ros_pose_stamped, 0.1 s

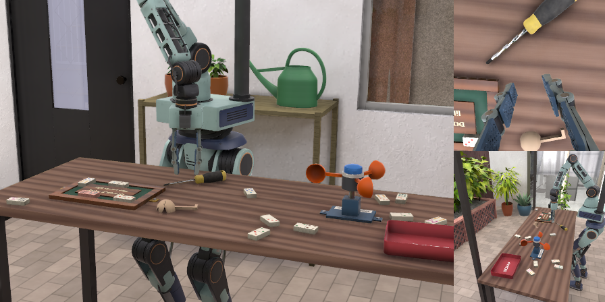R 328 226 78, 0 -1 -100, -57 82 -1, 46. Base. Camera 1741 1423 590, -78 -58 -24, -60 80 0
pose: {position: {x: 0.3275, y: 0.2265, z: 0.0785}, orientation: {x: 0.299, y: -0.954, z: 0.004, w: 0.003}}
gripper: {position: 0.0458}
base: {forward: 0.0000, left: 0.0000, turn_left: 0.000}

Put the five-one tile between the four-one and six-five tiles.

pose: {position: {x: 0.3034, y: 0.2731, z: 0.0785}, orientation: {x: 0.324, y: -0.946, z: 0.003, w: 0.001}}
